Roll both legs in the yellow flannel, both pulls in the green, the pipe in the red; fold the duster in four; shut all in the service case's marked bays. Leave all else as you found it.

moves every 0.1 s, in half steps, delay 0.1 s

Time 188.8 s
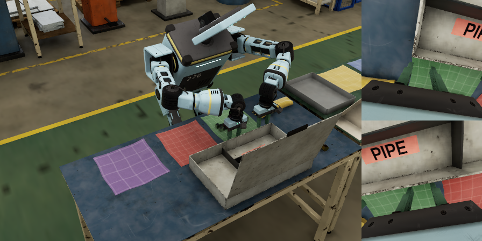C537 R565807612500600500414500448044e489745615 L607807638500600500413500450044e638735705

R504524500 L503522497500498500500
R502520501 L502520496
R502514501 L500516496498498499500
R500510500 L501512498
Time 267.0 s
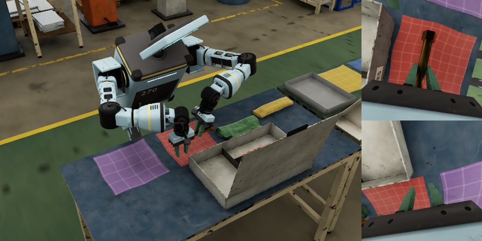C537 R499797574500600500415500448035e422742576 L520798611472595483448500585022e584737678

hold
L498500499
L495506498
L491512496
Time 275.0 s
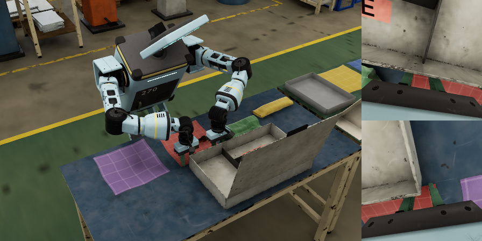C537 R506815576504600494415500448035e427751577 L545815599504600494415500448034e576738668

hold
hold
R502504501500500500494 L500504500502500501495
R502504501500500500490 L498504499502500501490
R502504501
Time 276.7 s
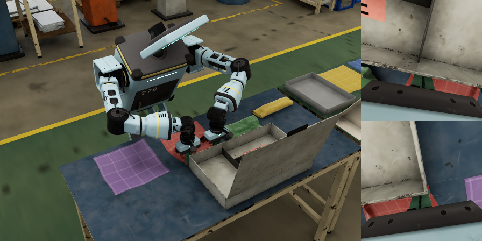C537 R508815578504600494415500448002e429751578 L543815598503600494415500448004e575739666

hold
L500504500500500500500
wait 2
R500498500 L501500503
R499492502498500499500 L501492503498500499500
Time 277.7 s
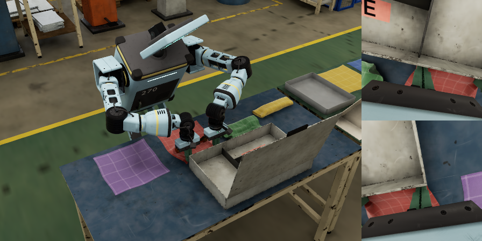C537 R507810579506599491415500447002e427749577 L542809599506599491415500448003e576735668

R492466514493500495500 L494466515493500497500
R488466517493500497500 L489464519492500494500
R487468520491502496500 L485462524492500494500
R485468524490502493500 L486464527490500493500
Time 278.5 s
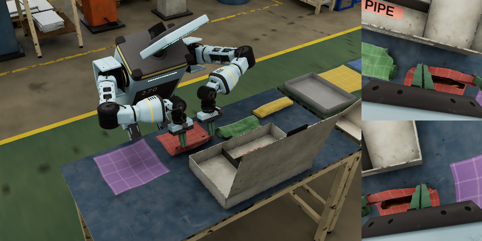C537 R501797588514596478415501448002e421742576 L537795609513597477415500448003e580725675

R478482534489500495500e492484499 L479480537488500492500
R477484536489500495500e493478501 L480484539490500493500e499480513
R480484530490500493500 L483484534490500493500e497478507
R486490522493500495500 L486490527493500495500e495484502
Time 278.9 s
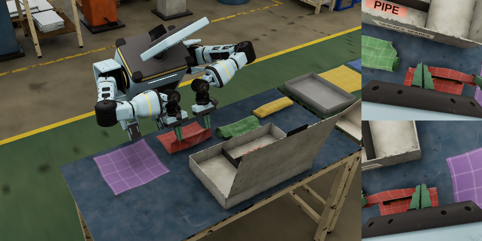C537 R497792596520593468415501448002e418738576 L532790617519593467415499448003e580719679

R490500513496500498500 L491500516e496498498
Le498498499
hold
hold
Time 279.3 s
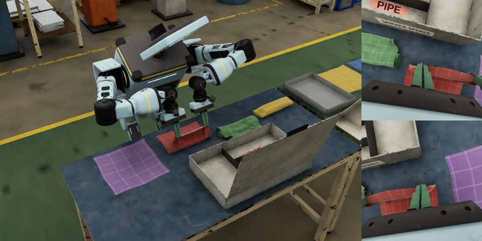C537 R495792598521592467415501448002e418738576 L530790619520592467414500448003e580718679

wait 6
R495506507497500501500 L496504509498498499500
R488508517496500498500 L489508519497500497500
R483512528495500498500 L485512528497500497500
R480516530495502498500 L481516533497500497500
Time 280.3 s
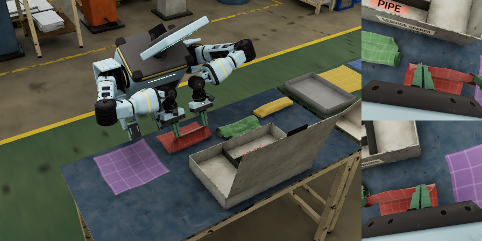C537 R494792600522591465415501447002e418738576 L529791621521592465415500448003e579718679

R481518529495502498500 L481520533497500497500
R482520525496500498500 L484522530e492504488
R486522522496500498500 L486524527498500499500e494506489
R487526520496500500500 L487528525e493510486
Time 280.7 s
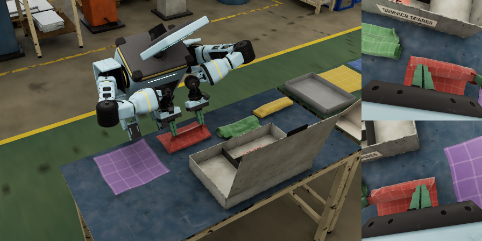C537 R490796607525589461415501448002e420740576 L524795629522590463415500448003e578719677

R487528518496500500500 L488532521499500497500
R489530515496500498500 L490532517499500497500
R491530509496500498500e512514503 L492532512496500498500
R495530507 L496534509496500498500
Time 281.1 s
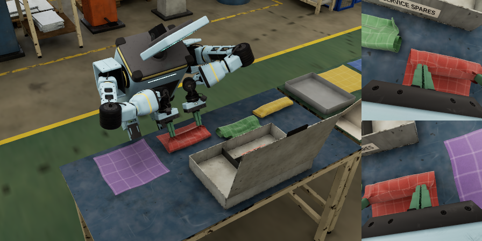C537 R488801610526587459415500448002e422743576 L522801632523589461414500448003e577722674

R496530505498500499500 L499532506497500497500
R497530501 L498532504
R498528499497502501500 L499528502499500497500
R498526499497502501500 L502526501497500497500
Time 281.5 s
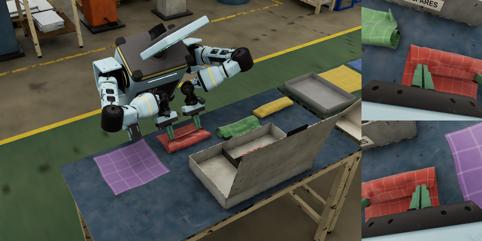C537 R487807611527586457415501447002e423747576 L521807634524588459414499448003e576727670

R500520500 L502522501
R501514498500500500500 L502516501e494506493
R499510497
R498506499 L500504500
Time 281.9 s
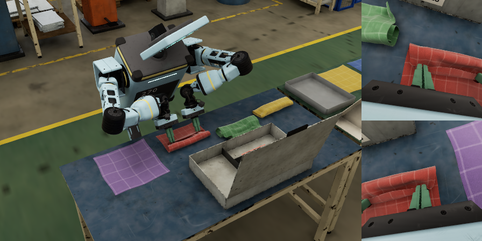C537 R487811611527586456415501448002e424750577 L521811634525587457414500448003e575730668

hold
hold
L503502499
R498502499499500502510 L503502499500498500510
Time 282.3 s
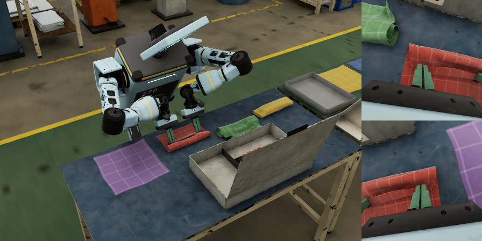C537 R487812611528586456415501448002e424750577 L521812634525587457414500448003e575729668

R498502499499500502505 L502502501500498500505
R498502499501500503510 L502502501501500498507
L502502501
R498500499502500501516 L502502501502500501509
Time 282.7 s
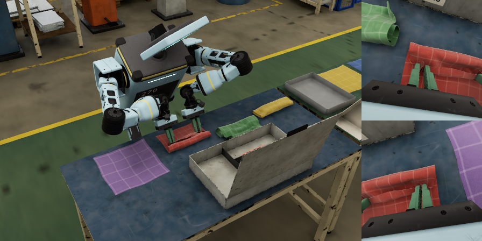C537 R487812611527586456415500448011e424750577 L522812634526586457415500448013e575730668

R498500499502500501500 L501500503
R498500499502500501505 L501500503502500501505
R496500498504500502500 L501500503
R496498500504500502500e496490500 L501498503502500501500
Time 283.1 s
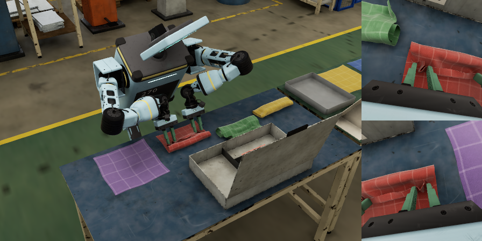C537 R486812611526587458415500448026e423750576 L522812634526587458415500448027e575730669

R497490503505500504500 L500490504505500502500
R495482507508500506500 L499482508509500504500
R495476507510500507500 L497476507508500506500
R495474507510500507503 L495472507510500507503
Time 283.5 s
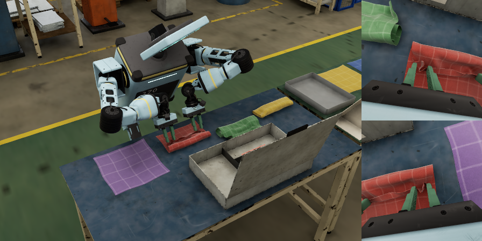C537 R485809612523590462415500448026e422748576 L522809636523590462415500448027e576728671

R498476505508498506500 L498476505510502507500
R499480502507494503504 L499482502509506504500
R500484500507490505500 L500484500507510503500
R501484498507484505500 L501484498507514503500
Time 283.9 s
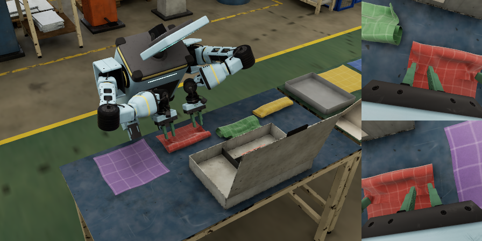C537 R485804613521593468416500445031e420744576 L521804637519593468413500451030e578724675

R503484499507480505500 L502484496507520503500
R503486499505476504500 L502486496507524503503e506488520
R503486499505472504500 L500486496508528501500
R503486499505470504503 L501486494508530501500
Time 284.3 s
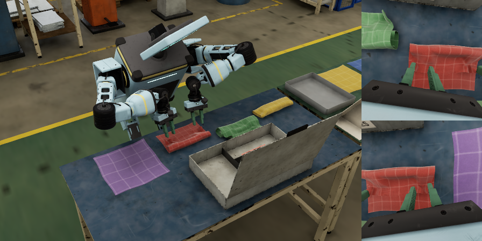C537 R485800612522595477429500430031e415742575 L521800636510595471405501468033e581721680

R503486497504468506500 L502486495505532502500
R503488497504466506504e481488498 L502488495505534502500
R504488495505466504500e480490500 L502490495507536503500e509498519
R503490497505464504505e482494501 L501490494508536501504
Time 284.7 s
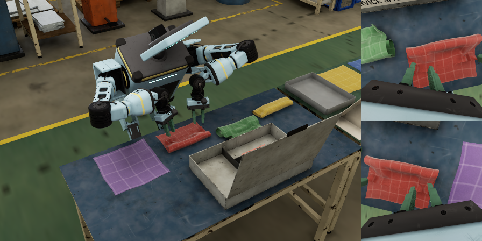C537 R486798612522596485446499416031e412740575 L522798635503596473401500490033e584721684

R504490495505464504500e487496501 L501488492506536501500
R502496496506464507500 L502496495507536503500
R503494497505464504500 L503494493507536503500
R506492496503466503500 L504492491506534501500
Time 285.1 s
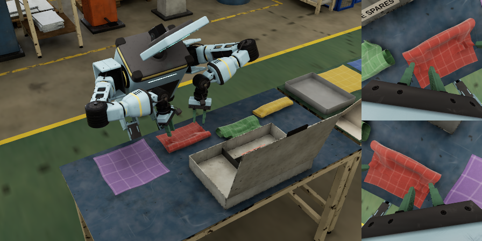C537 R487795611522598496474502404036e408740575 L522795633493598479402498520037e586722687

R502498495504468506500 L503498493506532501500
R503498493504470506503 L503500493505530502503
R505500493505472504500 L504500491507528503500
R510502493505472504500 L503500488508526501500
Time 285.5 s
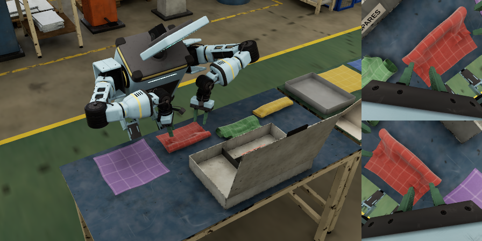C537 R488795610518598503494504400039e408740575 L523795631488598485408495540040e586724687

R512502492506472507500 L498502484508528501500
R516502489506470507503 L496502479508530501500
R516502488504470506500e522500501 L495504476508532501500e486508472
R518504488504470506500e525498502 L494504473508532501503e481508468
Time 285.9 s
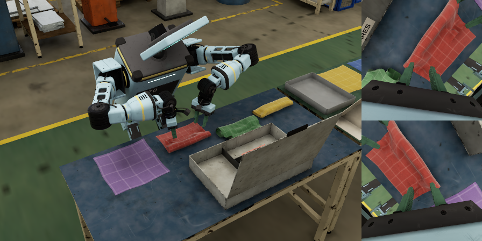C537 R491795608512599511516509402042e411742575 L523795627485599494419491559040e585726684

R521502487505470504500 L495502472506530501500e481508468
R521502487505470504500 L493502471505528502503e480510467
R519504487504474506500 L492504473505526502500
R518504488504476506503 L493504475506524501500
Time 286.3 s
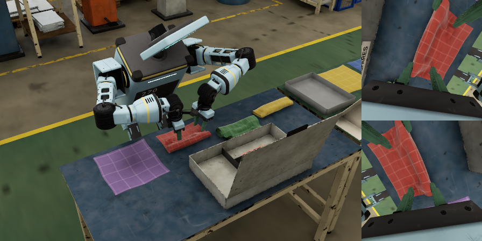C537 R495796605504599517539514409042e419743576 L521796621483598504437486576043e580729675

R517502490503480503500 L495502478506520501500
R514502493504482502500 L496502481505518502500
R509502495501488503500 L496502485502512501500
R506502496501494503500 L497502492500506500500
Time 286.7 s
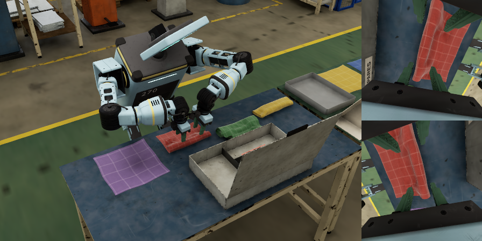C537 R498797603500598519550517415045e423744576 L520797617483598510447483583043e577731671

R503500497 L499500497500504500500
hold
hold
R498504504498500499493 L499504502500498500495
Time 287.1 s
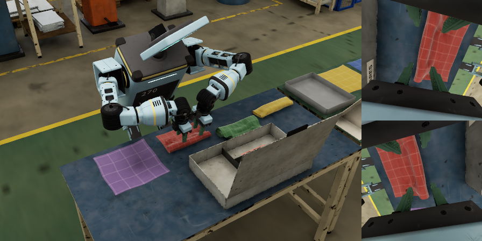C537 R499797603498598520551518416045e424744577 L520797616483598510449483584043e576731669

R498510505498498499479 L498510505498500499481
R494518508498500499500 L496516509
R493522510498500499481 L493522510499500497486
R492526512497500497500 L492526512497500497500
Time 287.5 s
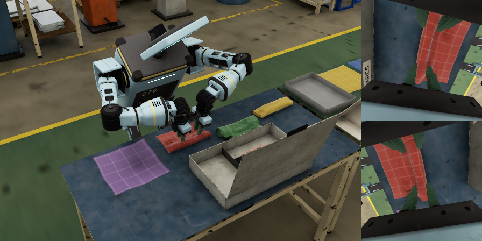C537 R498800605499598518552516416010e424745576 L519800618484598509449484584011e577733669

R492526512497500497497 L492526514496500498496
R492524512 L492524512e502504501
R496520509 L495522507e502502501
R498518505 L497518503
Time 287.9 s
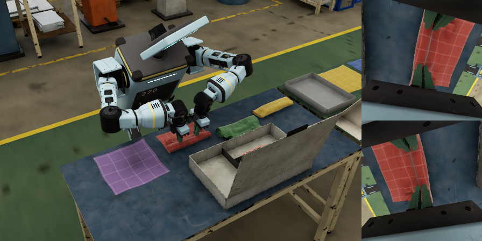C537 R497805607500599517552514416005e422748576 L518805620485599508449486585004e577734670

R499516502 L498516504
R499514502 L499512502
R499510502 L499510502
R500508500 L500508500
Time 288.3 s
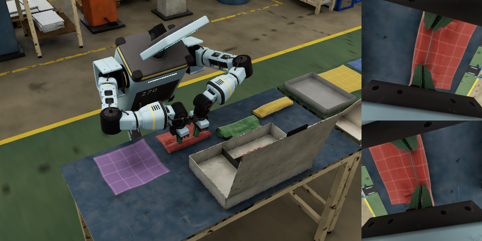C537 R496808607500599517552514416005e422750576 L517808620485599508449486585004e577736669

R500506500498500499497 L500506500
R502502496 L501506498
R503502493500500500504 L502504495
R504500491502500501507 L506504492
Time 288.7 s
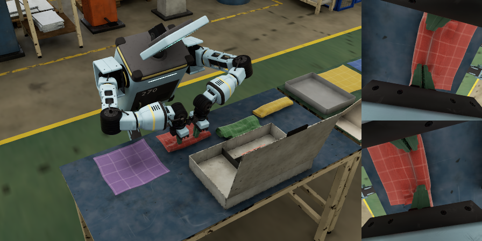C537 R496809607501599516552513416000e422750576 L518809620485599508449486585004e577736669

R507500490 L507502490
R507500490 L507502490
R508500488 L508502488
R508500488e506492501 L508502488
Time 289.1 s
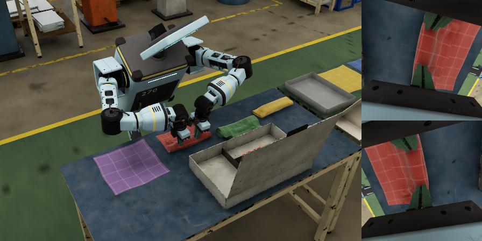C537 R498809605500599517552514416004e423750576 L519809618485599508449485585004e577736669

R508500488 L508502488
R507502490 L508502488
R507504490 L505502489
R506504492 L504502491
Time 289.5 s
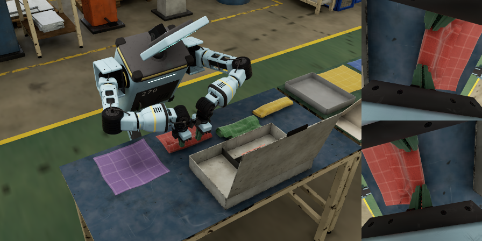C537 R499809602500599517552514416004e424749576 L520809615485599508449485585004e577737668

R503502493498500499500 L505502493498500499500
R502498496 L503500497
R500494500498500499504 L501496498498500499504
R500492500496500498500 L500492500496500498500
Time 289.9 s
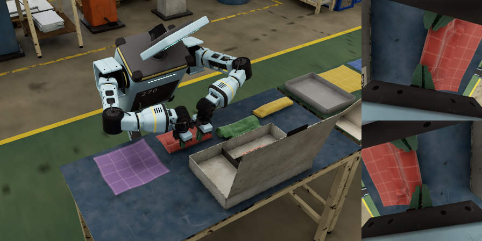C537 R500809601501599516552513416005e424749576 L521809614485599507449487585006e576738668

R500492500495500498512 L500492500495500498511e501484503
R499494502493500495500 L499492502493500495500
R498496504492500494518 L498494504492500494518
R497496503492500494500 L497496503491500496500
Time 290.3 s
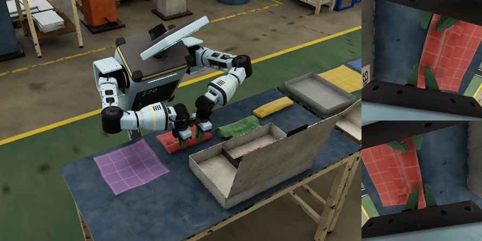C537 R500808602504599511552507415031e423748576 L521808614489599502448493585031e577734669

R498496504492500494513 L498496505491500496514
R498496504491500496500 L498498505492500494500
R498498504493500497500 L497498503493500495500
hold
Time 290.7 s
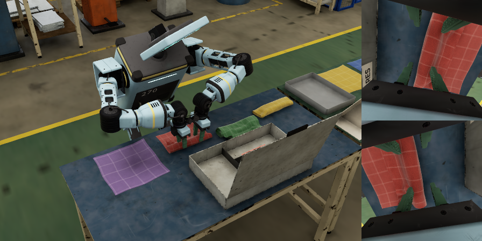C537 R499807602507600505552500415044e422747576 L520807615492600496448499585045e577733670

hold
R500500500
hold
R499500502 L499500502
R495498507 L497500507
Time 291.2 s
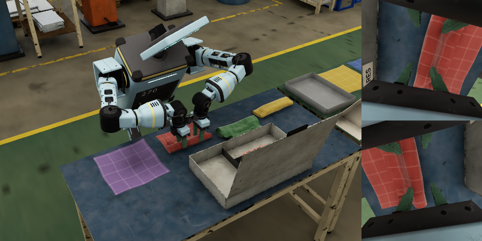C537 R499807602508600504552500415044e422747576 L520807615493600496448500585045e577732670

R492498512 L494498513
R491498516 L491496516
R490498517 L490498517500500500497
R492502514 L492502514500500500497
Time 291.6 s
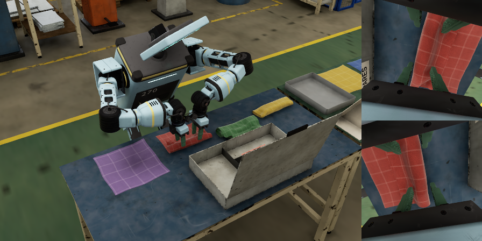C537 R497806606508600504552500415044e421747576 L518807619493600495448500585042e577732670

R493506510 L494506508
R495512507 L497512507
R497514503 L498516505
R499516502 L499516502
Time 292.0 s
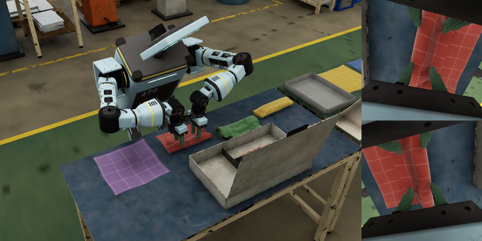C537 R496809607508600504552500415044e421748576 L518809620493600495448500585042e578733670

R500516500 L500514500
R500516500 L500516500e497500497
R500516500 L498516499e499502497
R500516500 L500514500e501508498
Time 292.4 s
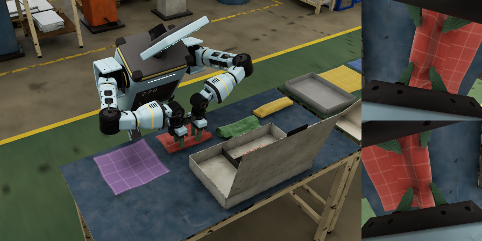C537 R496812607508600504552500415044e421750576 L517812620493600495448500585042e577734670

R500514500500500500497 L500514500e501510498
R500510500e500500500 L500512500e499504497
R499508502e500500500
Re500500500 L500502500
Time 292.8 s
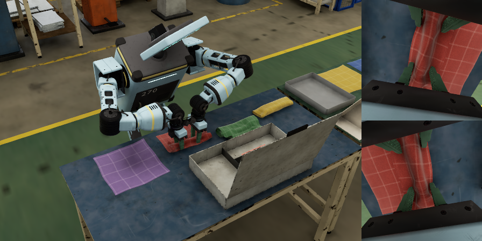C537 R496815607508600504552500415041e421750576 L517814620493600495448500585042e577735669

L500504500
R501500498500500500496 L500502500500500500496
hold
L501502498
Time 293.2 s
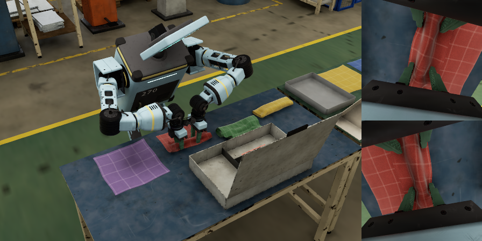C537 R496815607508600504552500415037e421751576 L517814620493600495448500585037e577735669

hold
L500502500
R501500498500500500496 L500502500500500500495
hold
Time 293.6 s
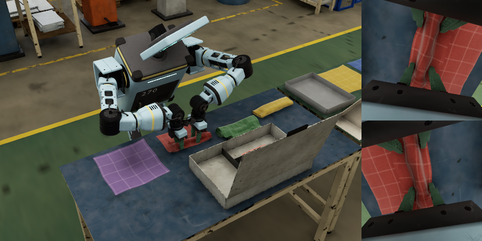C537 R496815607508600504552500415033e421751576 L517815620493600495448500585033e577735669

hold
hold
R500500500500500500495 L501502498500500500496
R501500498
hold
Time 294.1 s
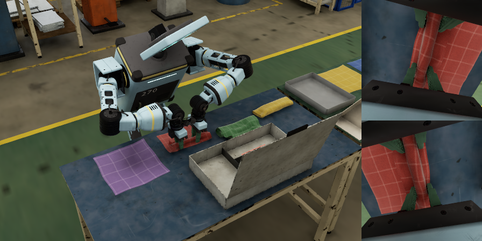C537 R496815607508600504552500415028e421751576 L518815620493600495448500585029e577735669

hold
R502500501500500500496 L501502498500500500495
R503500499
L501502498
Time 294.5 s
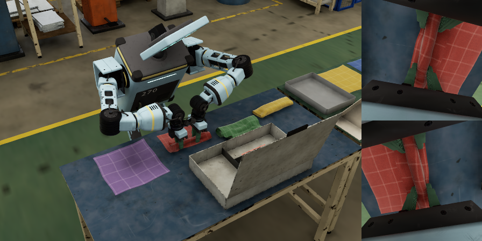C537 R496815607508600504552500415025e421751576 L518815620493600495448500585026e577735669

hold
hold
R500500500500500500490 L500502500500500500490
hold
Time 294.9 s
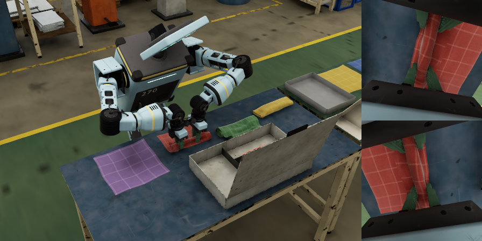C537 R497815607507600504552500415024e421751576 L518815620493600495448500585025e577735669

R501500498
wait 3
R500498500 L500500500
R500496500 L500498500
R500494500 L500494500
R500490500498500499500 L499490502
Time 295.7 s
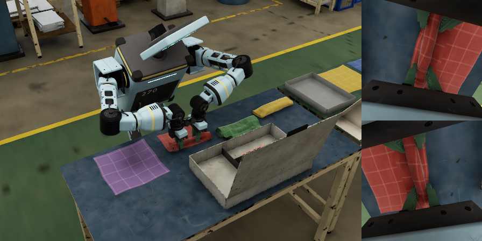C537 R497814607507600504552500415024e421751576 L518814620493600495447500585025e577735669

R499488502 L499488502498502499500
R499488502498500499500 L498488504496502498500
R499488502495500496500 L498488504495500498500
R499488502492500494500 L498488504493500497500
